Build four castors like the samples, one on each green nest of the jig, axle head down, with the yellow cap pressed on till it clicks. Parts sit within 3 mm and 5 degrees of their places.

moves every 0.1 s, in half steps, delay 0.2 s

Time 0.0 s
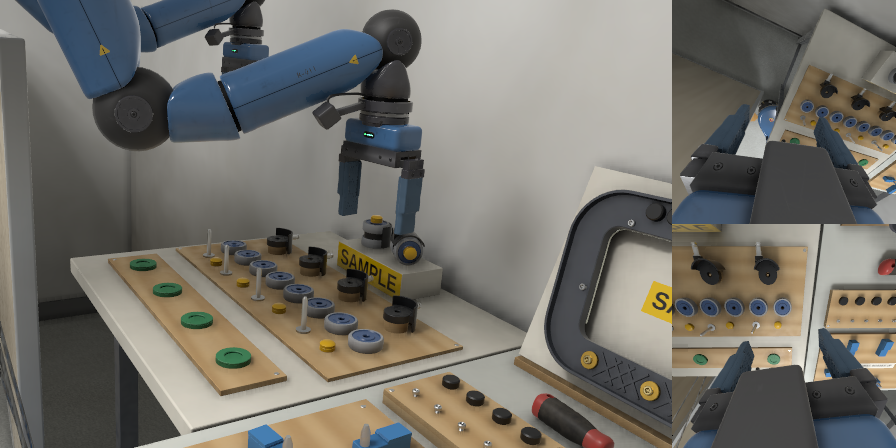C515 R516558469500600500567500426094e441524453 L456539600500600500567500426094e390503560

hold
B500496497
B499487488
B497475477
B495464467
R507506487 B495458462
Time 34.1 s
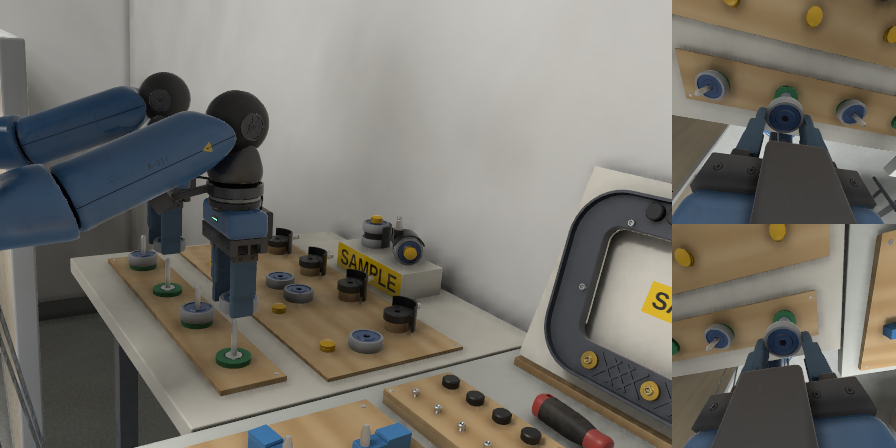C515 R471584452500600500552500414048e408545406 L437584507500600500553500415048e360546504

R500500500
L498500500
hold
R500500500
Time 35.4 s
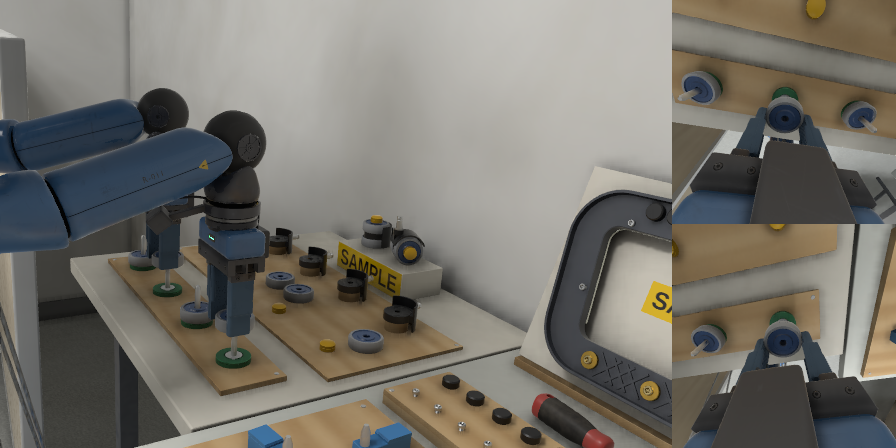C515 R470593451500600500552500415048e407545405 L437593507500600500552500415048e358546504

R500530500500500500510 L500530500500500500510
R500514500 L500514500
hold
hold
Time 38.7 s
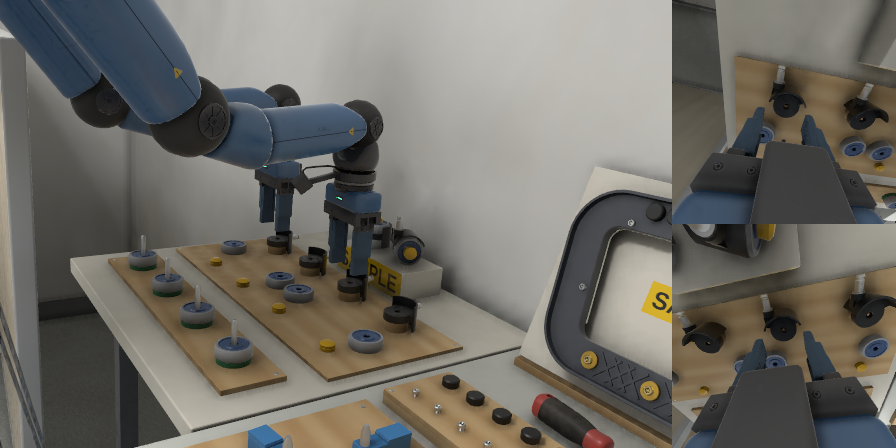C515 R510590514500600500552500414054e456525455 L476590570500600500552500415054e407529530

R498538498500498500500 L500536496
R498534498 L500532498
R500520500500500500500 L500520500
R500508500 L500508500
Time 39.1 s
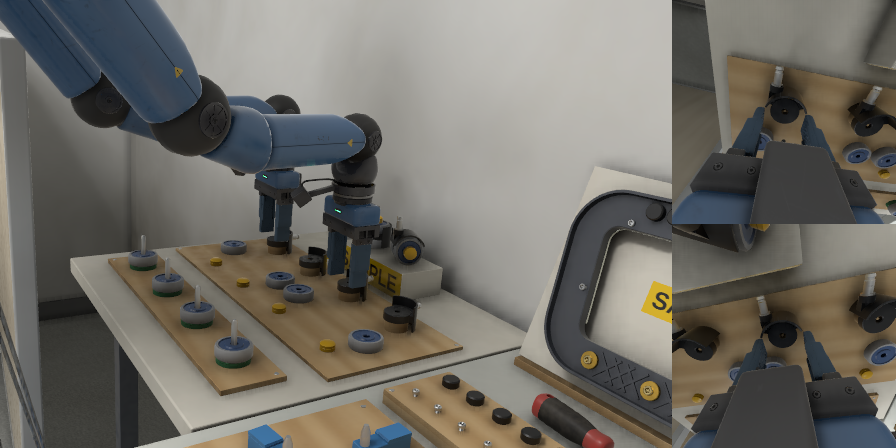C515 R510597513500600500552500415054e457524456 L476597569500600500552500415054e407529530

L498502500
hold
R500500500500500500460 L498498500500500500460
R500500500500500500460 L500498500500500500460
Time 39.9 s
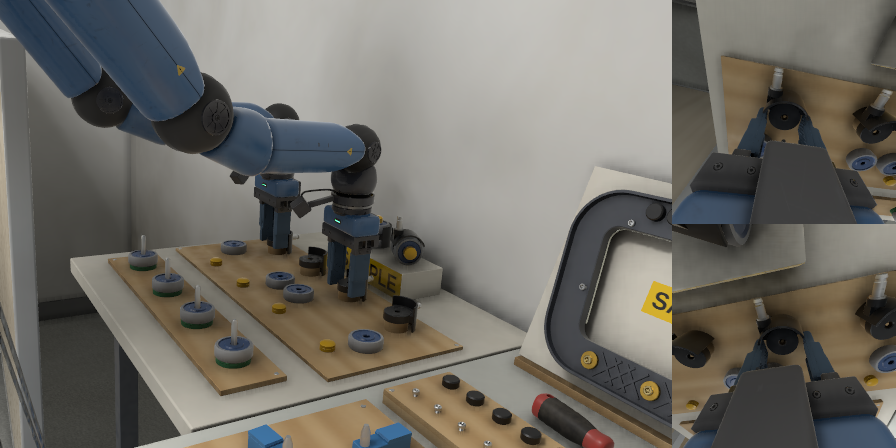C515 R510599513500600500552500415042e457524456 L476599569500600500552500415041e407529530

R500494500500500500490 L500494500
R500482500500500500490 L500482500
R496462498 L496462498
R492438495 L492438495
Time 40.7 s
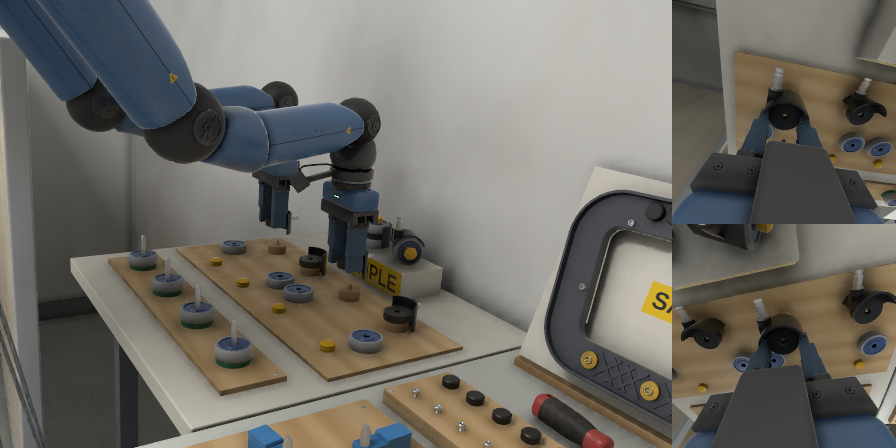C515 R506586511500600500552500415041e450530450 L472585567500600500552500415040e400534526

R407498445 L407496443
R409502443 L407502443
R409502443 L409502445
R409502445 L409502445
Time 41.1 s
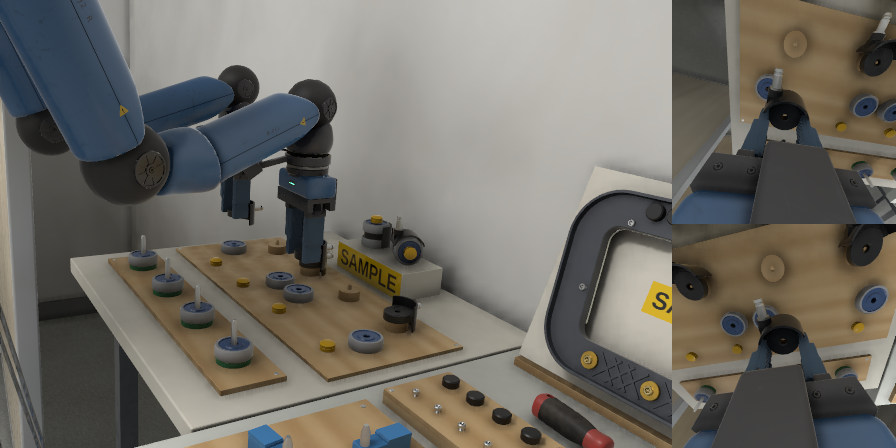C515 R487582499501600501552500415041e436541436 L453582555500600500552500415040e382543516

R411502445 L411502445
R413502447 L413500445
R422500452 L422500452
R437500462 L437500462
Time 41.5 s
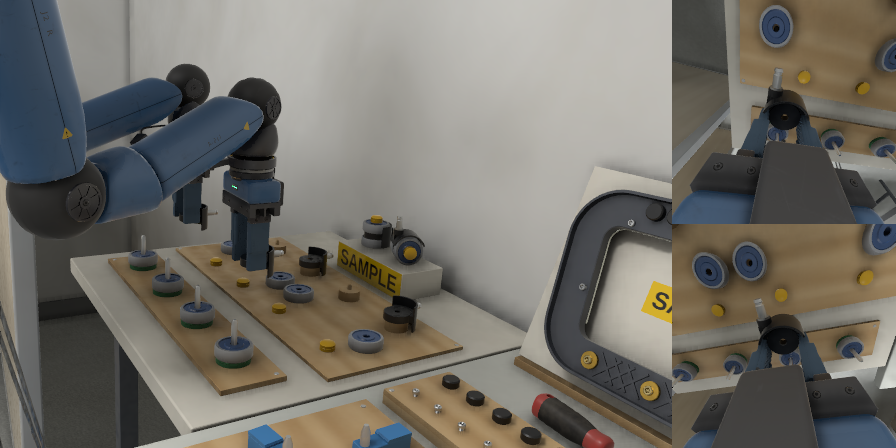C515 R467583487500600500552500415041e423545421 L433582543500600500552500415040e363546505

R456502474 L456500474
R474502483 L474502483
R487500491 L487502491
R494500497
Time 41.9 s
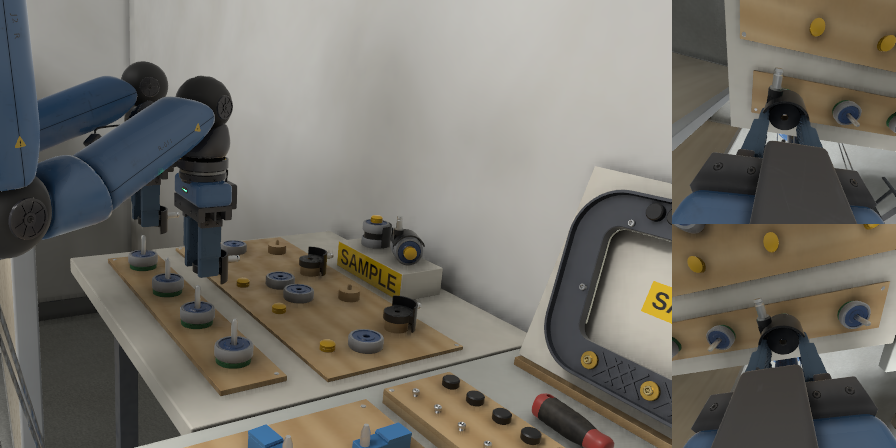C515 R455583480500600500552500415041e417546412 L421582535500600500552500415040e352545500

R498500500
hold
hold
hold
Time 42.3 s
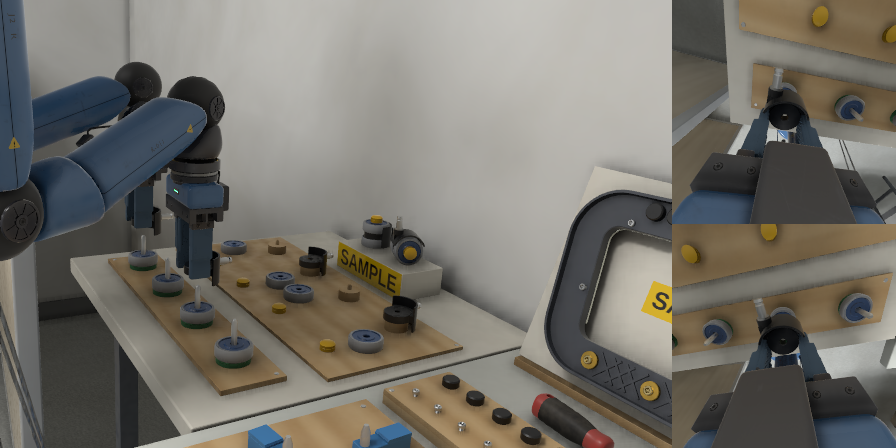C515 R454583479500600500552500415041e417546412 L420582534500600500552500415040e351545499

R500504500 L498500502500512500500
R500510500 L498500502500524500500
R498518500 L498502502500528500500
R498522500 L498504502500526500500
R500518500 L498514502500516500500
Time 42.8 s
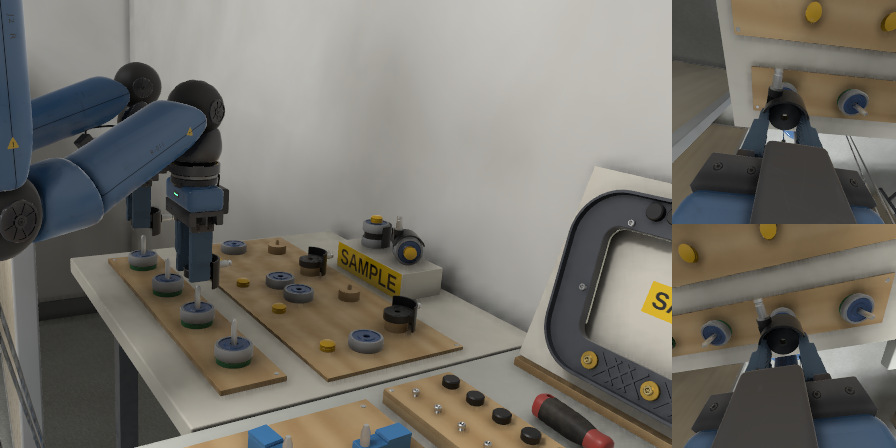C515 R454585479500600500552500415041e416546411 L419583535500600500540500408040e351545499

R500516500 L498524502
R500520500 L500526500
R500524500 L500524500
R500528500 L500532500
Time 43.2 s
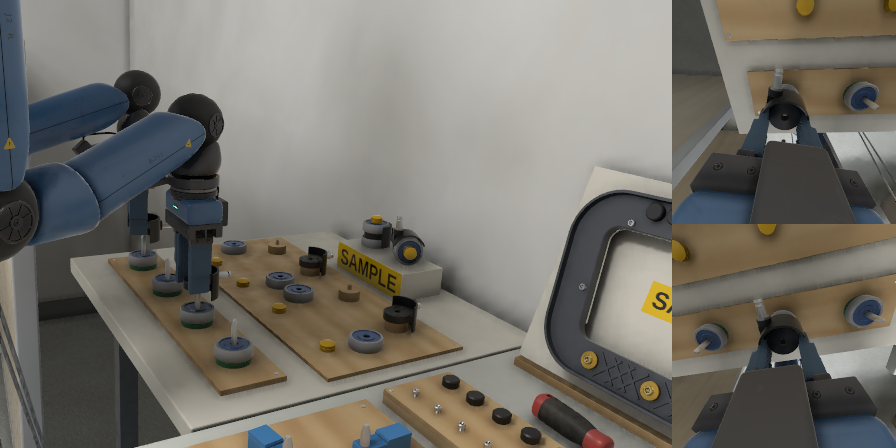C515 R454590479500600500552500415041e416546410 L419587535500600500533500406040e350545499

R500528500 L500538500
R498522498 L500534500
R498514500500500500511 L500524500500500498511
R500506500
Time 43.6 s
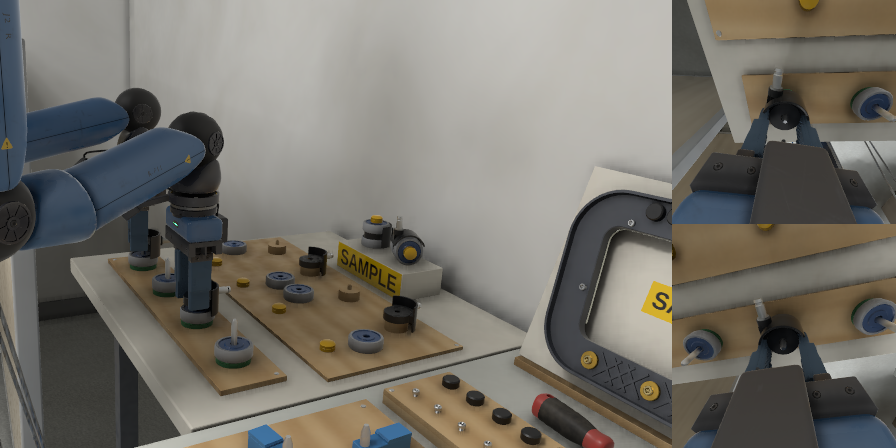C515 R454595479500600500552500415041e415546409 L419595535500600500533500406040e349545498

L498502500
hold
hold
hold
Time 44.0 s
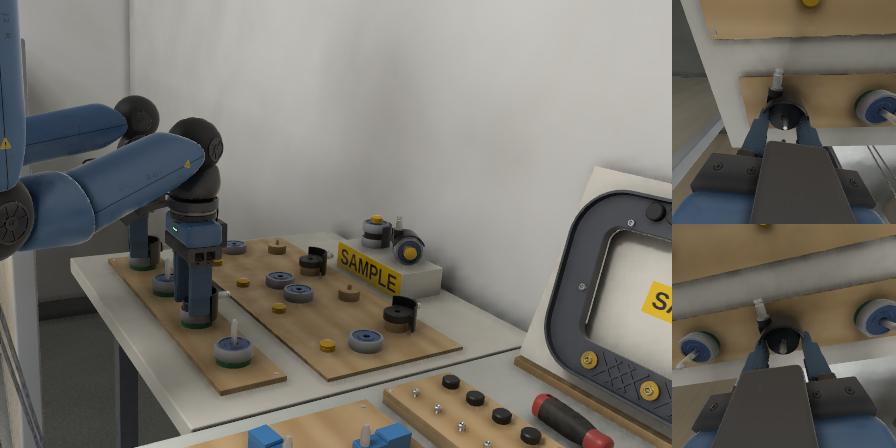C515 R454596479500600500552500415052e415546410 L419596535500600500533500406040e349545498

hold
hold
hold
hold
R500498500500500500503 L502498500
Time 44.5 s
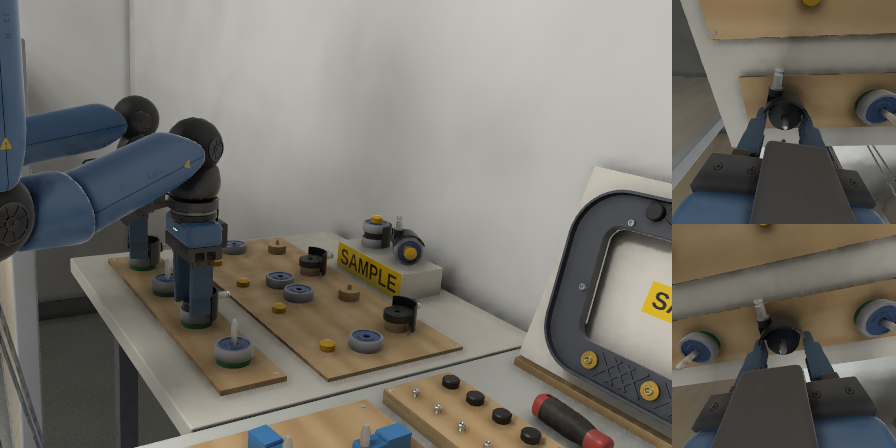C515 R454596479500600500552500415052e415546410 L419596535500600500533500406051e349545498

R500488500 L502488500
R500476500 L500476498
R500454500 L502454500500500500503
R508438501 L510438501
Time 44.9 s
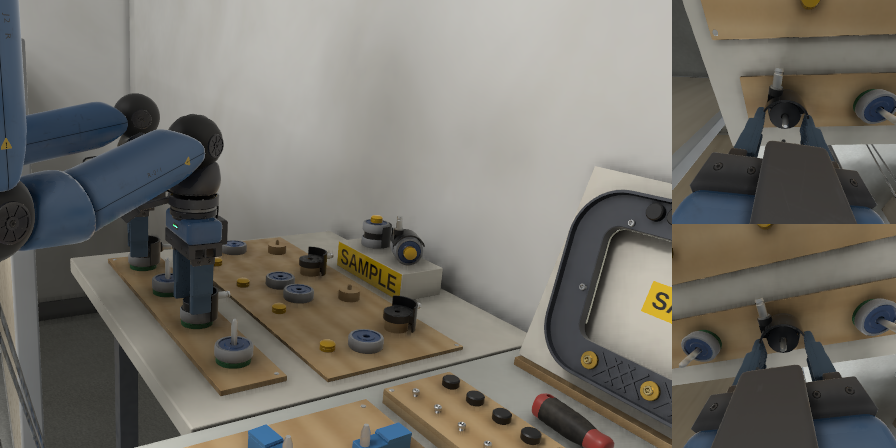C515 R454594479500600500552500415055e415546410 L419594535500600500533500406051e349545498

R542452504 L542452504500498500500
R580478508 L580478508500494500500
R600498510 L600496510500492502500
R603506510 L603506510500492502500
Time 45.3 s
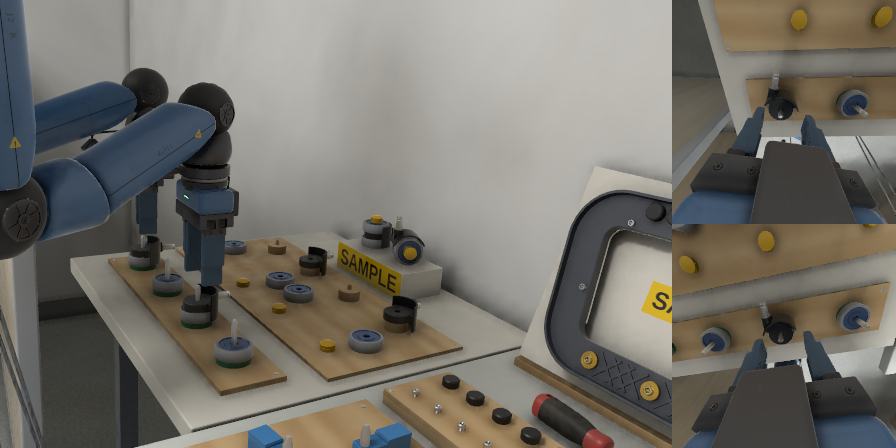C515 R462584480500600500552500415055e419546416 L428584536501600500535500406054e358546503

R602508508 L602510510500492500500
R600508508 L600508508500490498500
R598508508 L598506508500490498500
R600508508 L598508508500492498500
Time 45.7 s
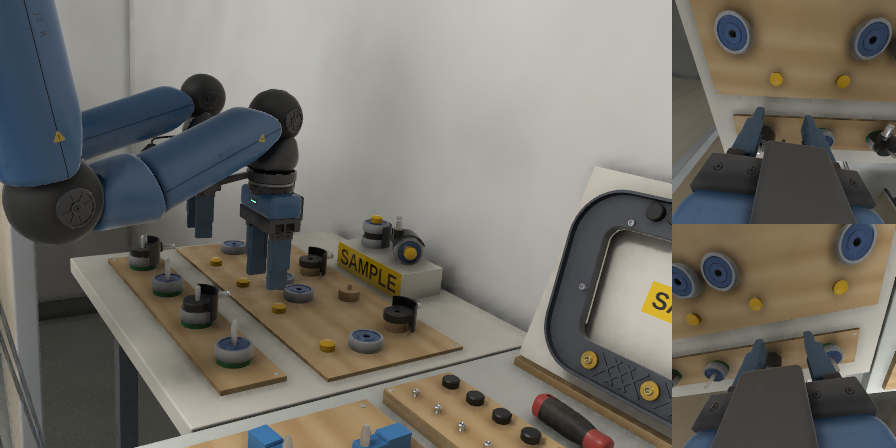C515 R485586482499600500552500415055e431544426 L451586538499600500541500409054e378544511

R602508510 L600508510500492498500
R600510510 L602508510500492500500
R596510509 L598508510500492500500
R590508509 L590508509500492498500
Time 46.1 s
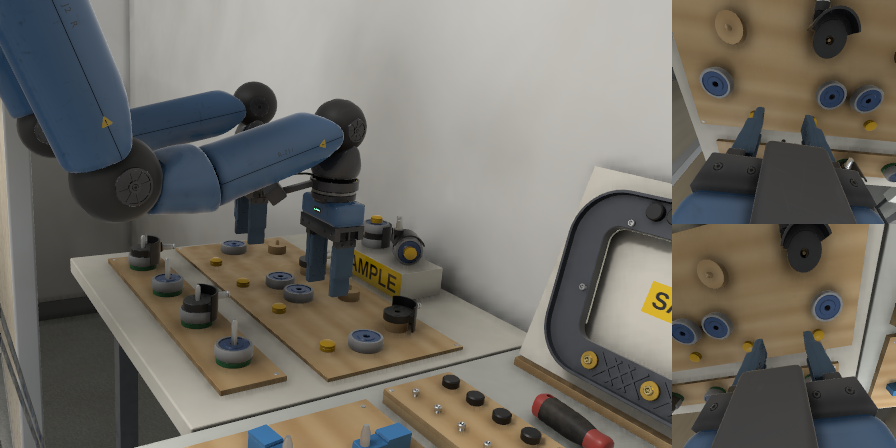C515 R507588484499600500552500415055e445538435 L473588540499600500547501412054e397537516

R574504505 L574506505500494498500
R558502504 L556502504500496498500
R538500504 L538500504
R522500504 L522500504500498498500
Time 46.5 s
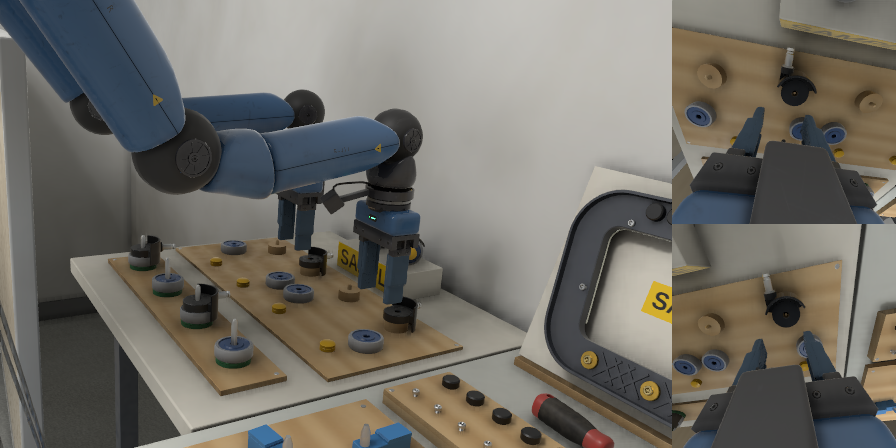C515 R524589485499600500552500415055e458531440 L490589541499600500551501414054e413528519

R508500501 L510500501
hold
hold
hold
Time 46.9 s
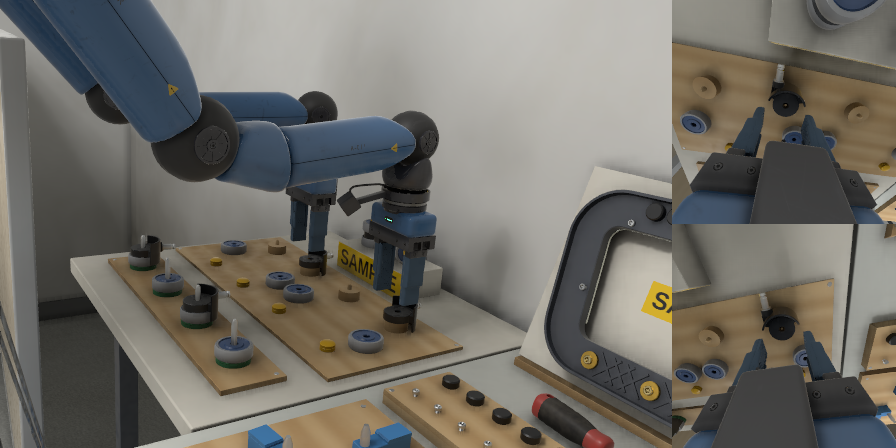C515 R527589485500600500552500415055e461529441 L493590542500600500552500415054e416526520

hold
R500508502 L500508500
R500518502 L500518500
R500530502 L500530500
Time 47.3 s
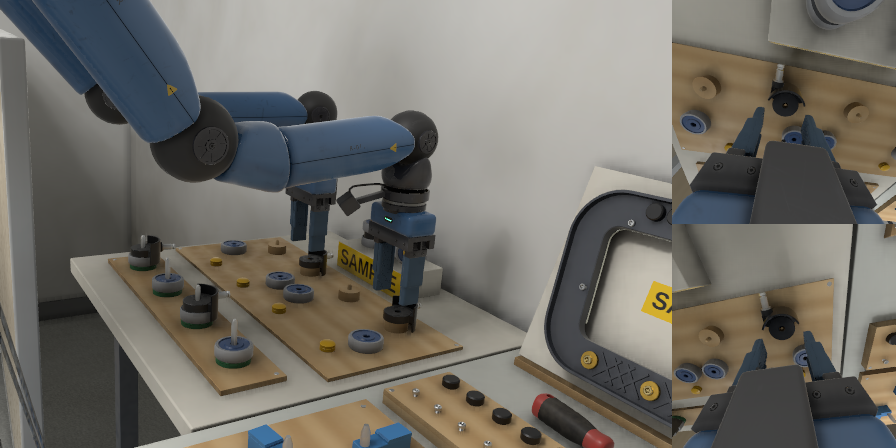C515 R527590485500600500552500415055e461529441 L493590542500600500552500415054e416526520

R500538502 L502538500
R500532500 L502532500
R500520500 L500520500
R500510500 L498510500
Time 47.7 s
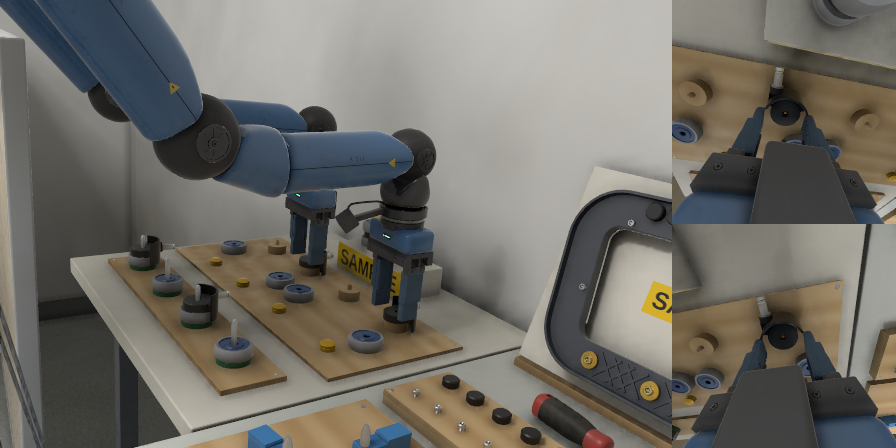C515 R527597486500600500552500415055e461528442 L493597542500600500552500415054e417524520

hold
hold
R498498500500500500460 L500498500500498500460
R498500500500500500460 L500498500500498500460
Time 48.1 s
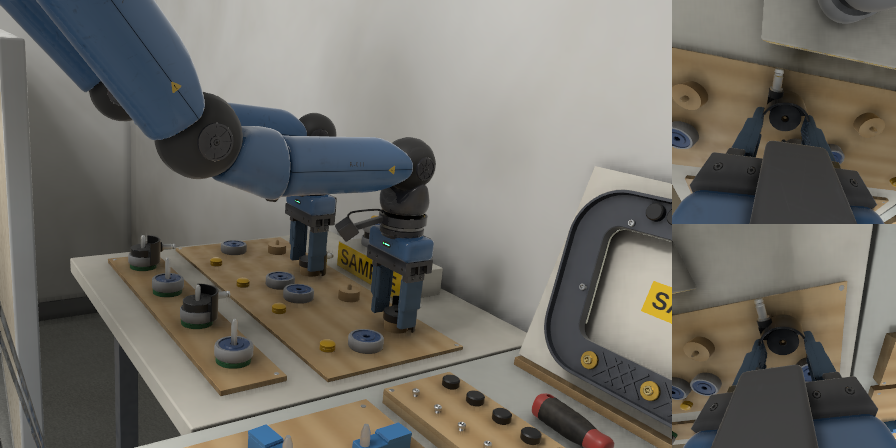C515 R527599486500600500552500415055e461528442 L493599542500600500552500415054e417524520

R500500500500500500460 L500500500500500500460
R500500500500500500460
R500498500500500500460 L500498500500500500460
L500498500500500500490
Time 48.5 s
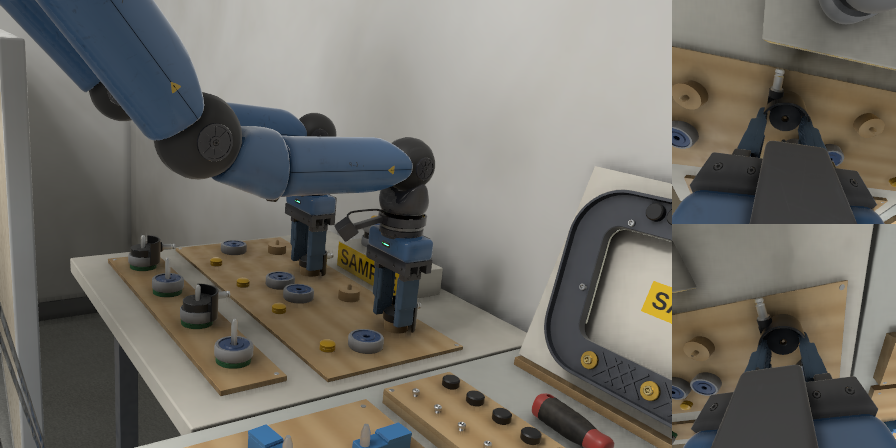C515 R527599486500600500552500415041e461528442 L493599542500600500552500415041e418524520

R500496500 L500496500500500500490
R500488498 L498488500500500500490
R498474498 L498474498
R494450495 L494452495
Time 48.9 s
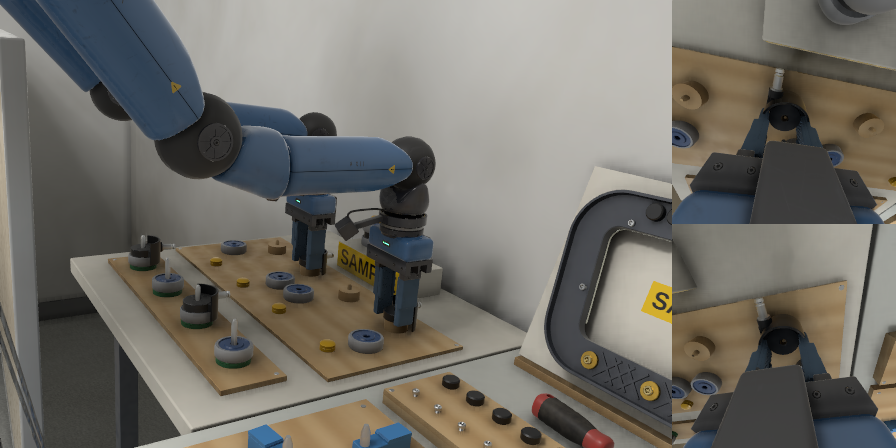C515 R527598486500600500552500415041e461528442 L493598542500600500552500415040e417525520

R485432492 L485432490
R458438476 L458436474
R430456457 L430456457
R413476447 L415478447
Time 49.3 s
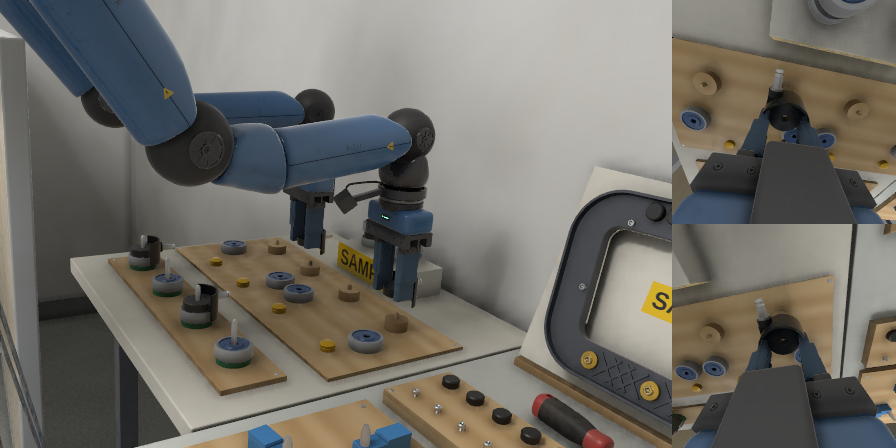C515 R523586483500600500552500415041e456532439 L489585539500600500553500415040e411529518

R407492445 L409492445
R407500445 L407500443
R409502445 L409502443
R409502445 L409502445
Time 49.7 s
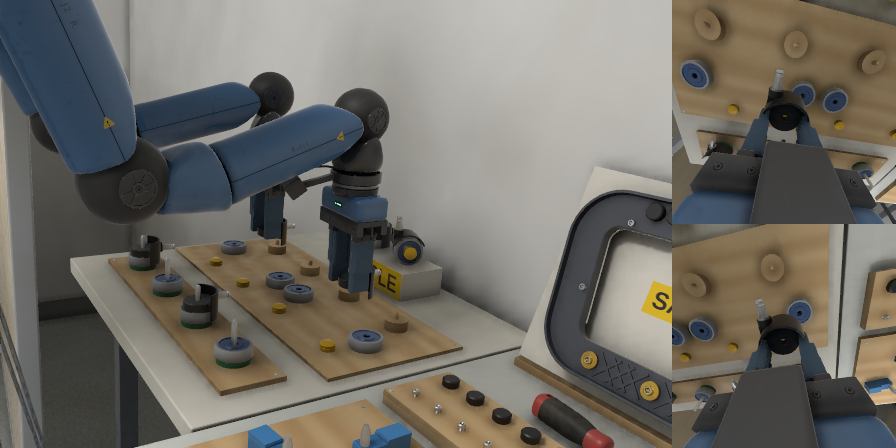C515 R504582472500600500552500415041e439542428 L470582527501600501552500415040e393540511

R409502445 L409502445
R411500445 L411500445
R417500450 L417500450
R430500457 L430500457
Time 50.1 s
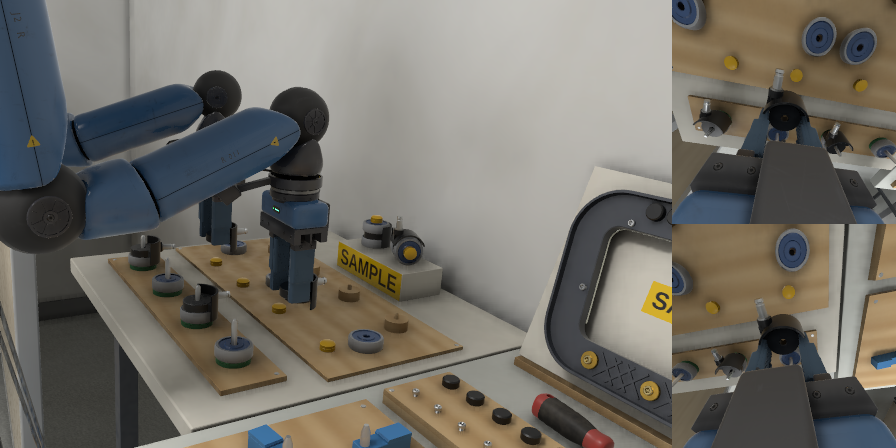C515 R484582460500600500552500415041e421546415 L450582515500600500552500415040e373545506

R447500467 L445502466
R466500479 L464502478
R479502488 L479500488
R490502495 L491500493
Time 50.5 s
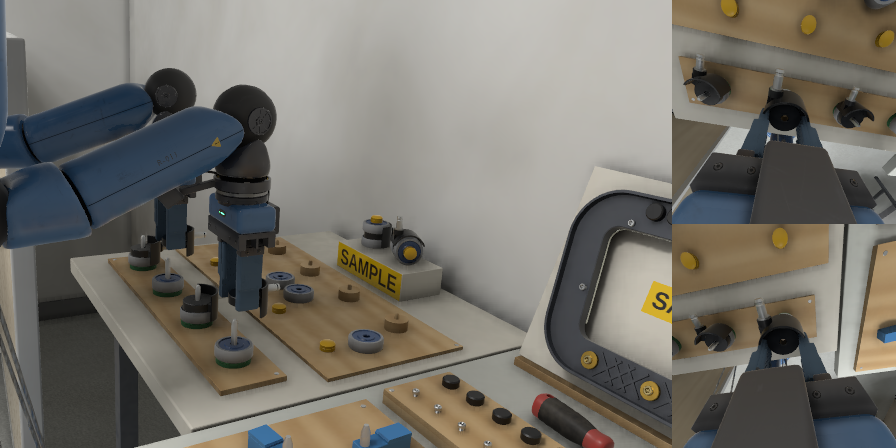C515 R472582452500600500552500415041e410546407 L437582508500600500553500415040e361546504

L498500498
hold
hold
hold
R500504498 L500500500500508500500
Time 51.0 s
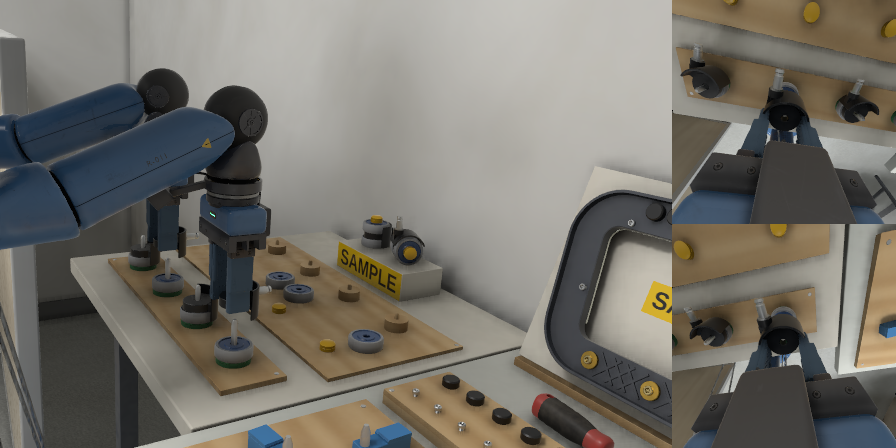C515 R471583451500600500552500415041e409545406 L436583507500600500552500415040e360546504

R500510498 L500500500500518500500
R500518500 L500500500500524500500
R498522500 L500504502500524500500
R498520498 L500514502500516500500
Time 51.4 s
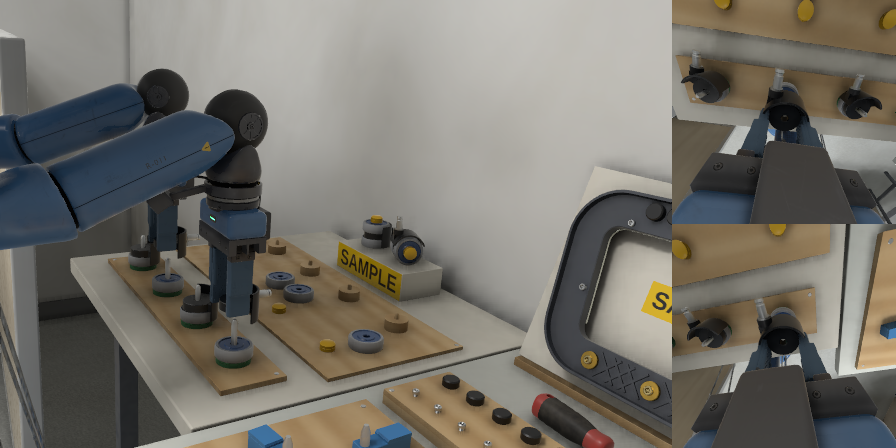C515 R471585451500600500552500415041e408545406 L436583507500600500542500409040e360546504

R500516498 L500524500
R500520500 L500526500
R500524500 L500524500
R500528500 L500532500
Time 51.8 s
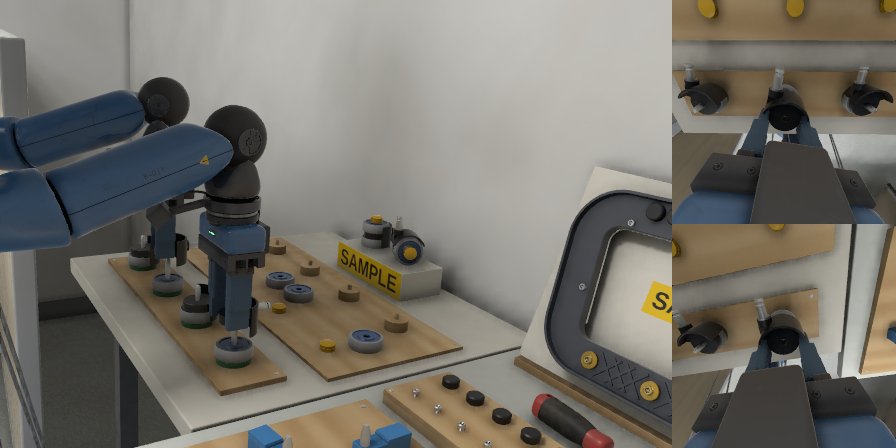C515 R470590451500600500552500415041e407545405 L436587507500600500536500407040e359546504

R500528500 L500538500
R500520500 L498534500
R500512500500500500511 L500524500500500500511
R500506500
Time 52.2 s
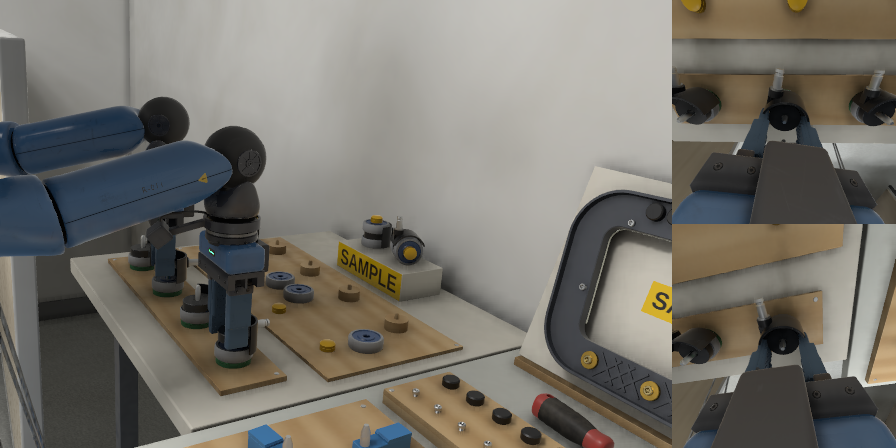C515 R471595451500600500552500415041e406545405 L436595507500600500536500407040e357546504

L500502500
hold
hold
hold
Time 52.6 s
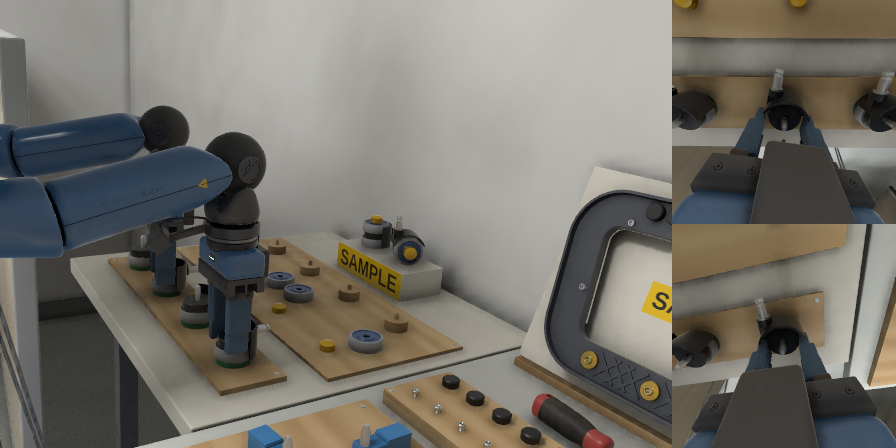C515 R471596451500600500552500415052e406545405 L436596507499600500536500407051e357546504

R500498500500500498511 L500498500500500498511
R500490500 L500488500
R498476500 L500476502500500500500
R500454502 L503458508
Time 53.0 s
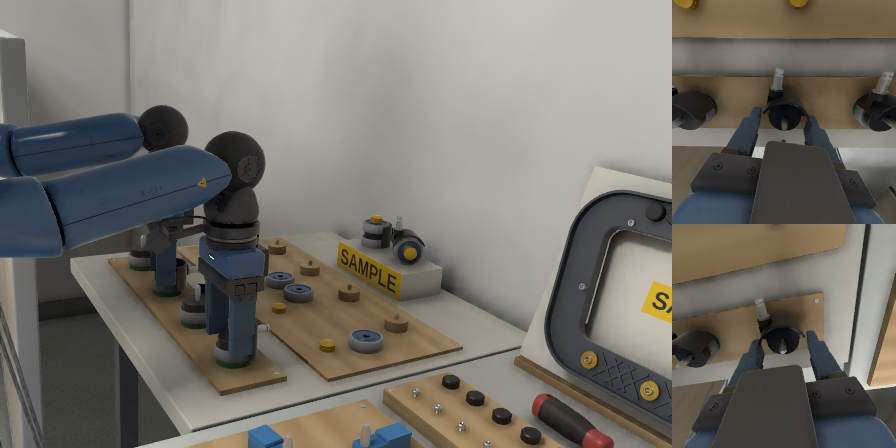C515 R471595451500600500552500415063e406545404 L436595507500600500536500407062e357546504

R503440508500498502500 L508446523500498500500
R514456540500488502500 L517462554500494500500
R525480573500476500500 L526486583500492502500
R531500592500468500500 L531496595500492502500
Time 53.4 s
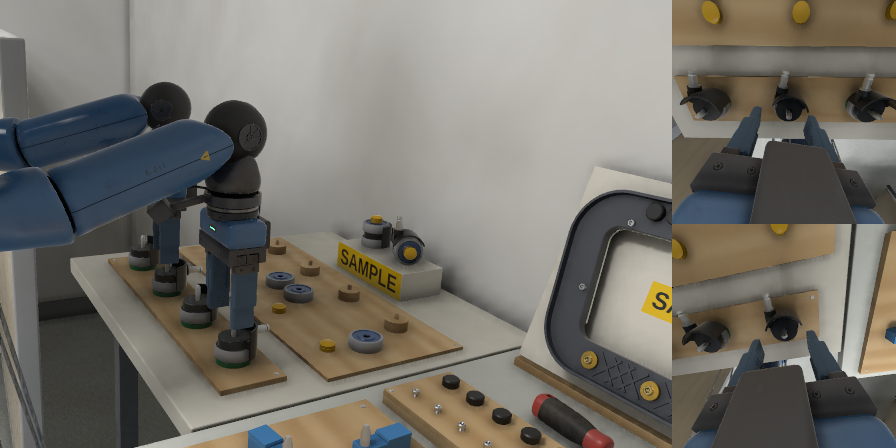C515 R472585455500600500555500417063e411546407 L438586513501600500538500407062e361546504

R533510596500466500500 L530500599500492500500
R533514594500468500500 L530500599500492500500
R531514593502468500500 L529500595502492500500
R531514593502466500500 L529500595502492500500
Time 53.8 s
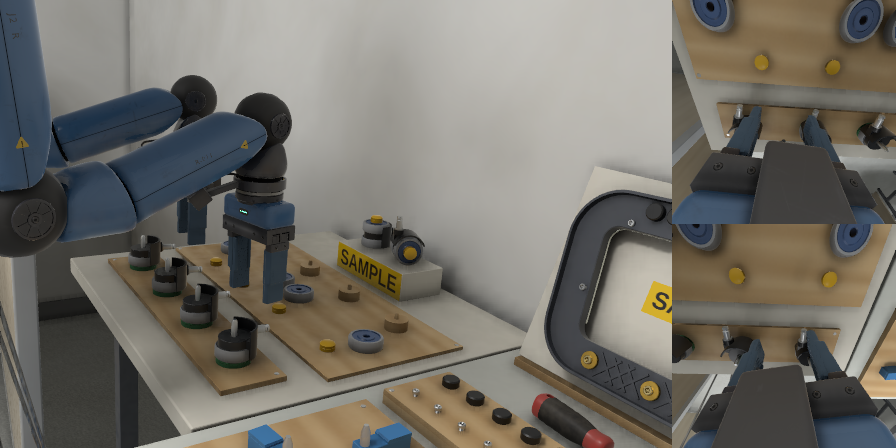C515 R479587475500600499574499433063e424545420 L445586535500600499543499410062e372545508

R531512592500468500500 L531500595502492500500
R530512587500470500500 L529500593502492498500
R528512583502470500500 L526502585502492498500
R523510571502476500500 L520514564500494500500
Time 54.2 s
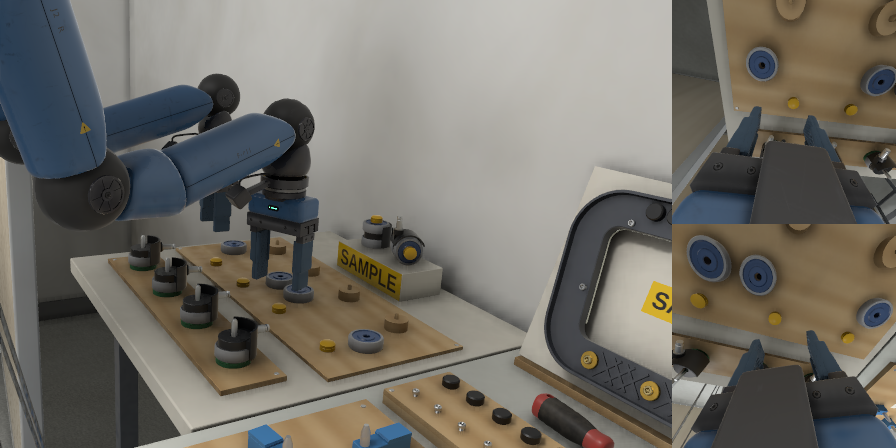C515 R486590495500600499588500453063e435541435 L452586555500600500549500413062e383542517

R517506554502482498500 L514526542500496500500
R513504533502488498500 L506526521
R506502519500492500500 L501518506502498500500
R503500508 L500508500
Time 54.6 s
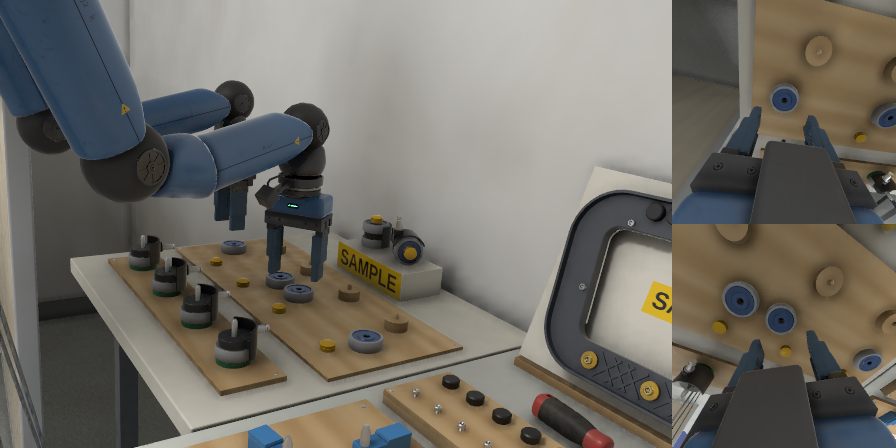C515 R490592508500600500594500466063e441536444 L455591566500600499552500414062e388540522

hold
R500500500
hold
hold
hold
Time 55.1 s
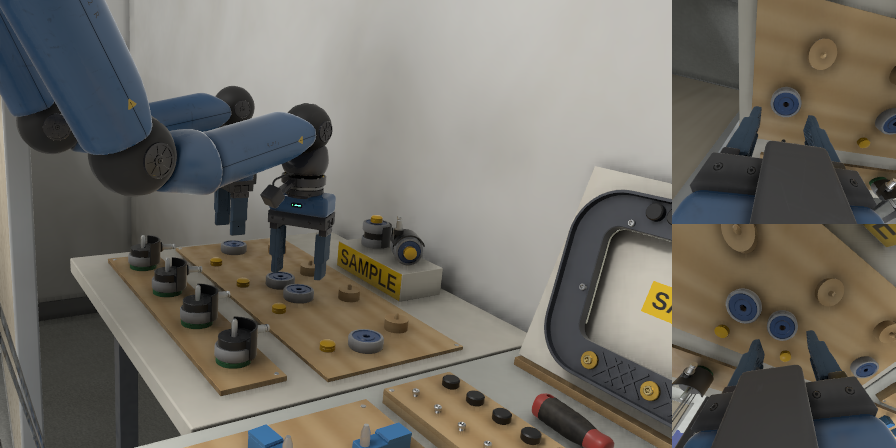C515 R490592509500600500595500468063e442536446 L455592566500600500552500415062e388540522

R498508500 L500508498
R498520500 L502520498
R500534500 L502534498
R500544500 L500544498
R500538500 L500538500
